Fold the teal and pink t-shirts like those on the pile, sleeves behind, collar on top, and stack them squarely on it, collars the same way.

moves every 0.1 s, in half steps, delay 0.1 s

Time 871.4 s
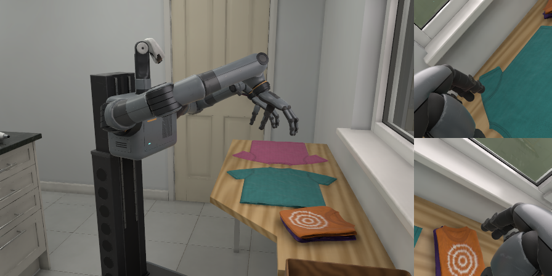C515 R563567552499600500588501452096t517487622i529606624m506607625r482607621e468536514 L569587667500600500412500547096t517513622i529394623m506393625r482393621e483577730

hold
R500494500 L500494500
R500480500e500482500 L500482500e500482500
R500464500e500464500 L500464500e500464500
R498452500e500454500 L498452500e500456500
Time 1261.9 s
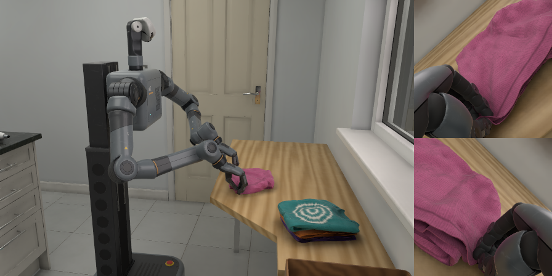C515 R531645599509600501600491502000t517551617i524555623m506559623r487555621e424607555 L530643660509600498404509525000t517454619i524443624m506443623r487446621e476578752

Lm500510496r500501500
Rt505521488i498481491m500489495r500499500 L504506499i498521491m500511496
R502506500r500499500
Rm500488495 Lt505474486
L502506502t505473485i498521490m500511495r500501500
hold
Rr500499500 Li498522490
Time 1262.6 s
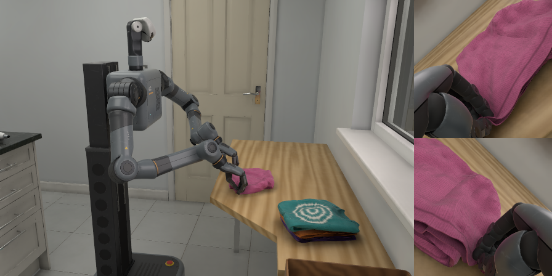C515 R532645599509600501600491502000t516551618i524555623m506558624r487553621e424607555 L530643660509600498404509525000t517454620i524443624m506444624r487448621e476578752

Lr500501500
hold
R502504498 L502502502t505472484
R502498498 L502496502m500512495
R502488500 L504488501
R502480500 L504480499r500501500
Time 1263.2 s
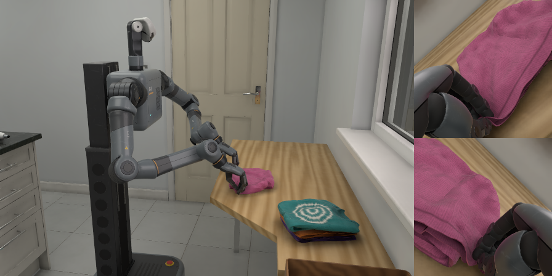C515 R532645599508600501600492502000t516551618i524555624m506558624r487552621e424607555 L530642660508600498404509525000t517454620i524443624m506444624r487448621e476577752

R502476500t505521487 L502476498
R502474500 L502472500i498523489
R502474500 L504472499
R502476500498500500500 L504476499
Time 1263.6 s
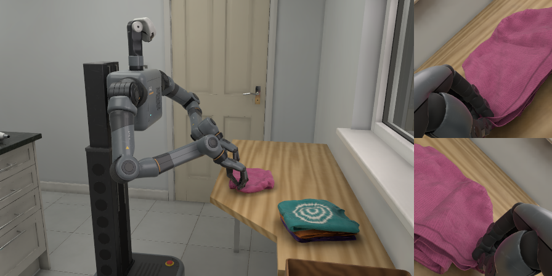C515 R532639599509600501600491502000t516551618i524555624m506558624r487552621e426606555 L531637660508600498404509525000t517455620i524443624m506444624r487449621e477575753

R500480500 L502480500
R500482500 L502484500
R500490500 L502490500
R502496500
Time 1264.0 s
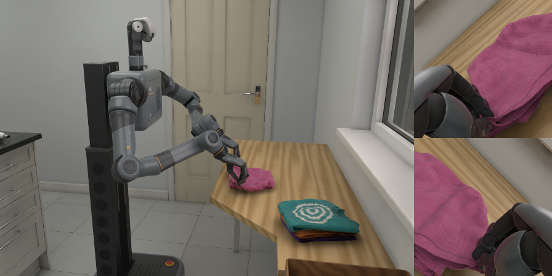C515 R532635599508600500600492502000t516551618i524555624m506558624r487552621e427606554 L532633660508600498404509525000t517455620i524443624m506444624r487449621e477574753

hold
R500500500
hold
hold
R500492500500498500500 L500492502500498500500
